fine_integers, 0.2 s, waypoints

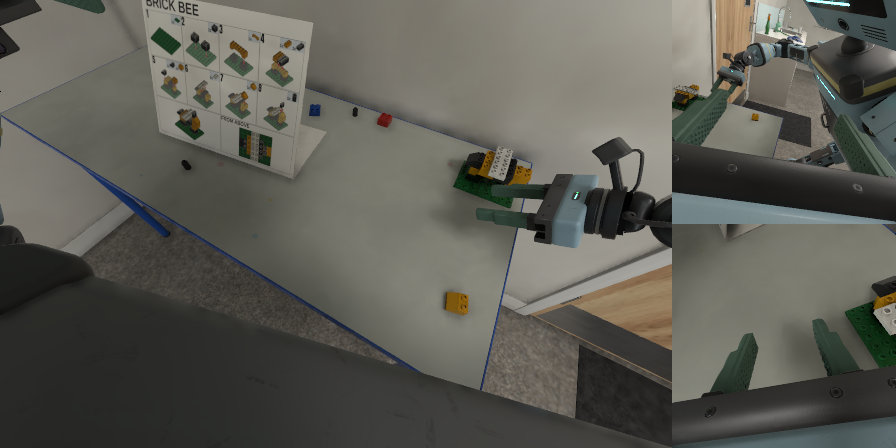R 539 -178 101, 36 76 -55, 91 -42 0, 58. L 377 323 370, -13 -99 -7, -99 13 0, 110. Base. Camera 210 18 450, 52 14 -84, 26 -97 0
53857,-17756,10130,-20168,-12818,-10904,5753,37697,32335,36982,11549,-13240,10818,11000,0,0,0

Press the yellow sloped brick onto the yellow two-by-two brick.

48289,-16967,9630,-18804,-14138,-10167,5753,37665,32314,37002,11550,-13241,10816,11000,5,23,3
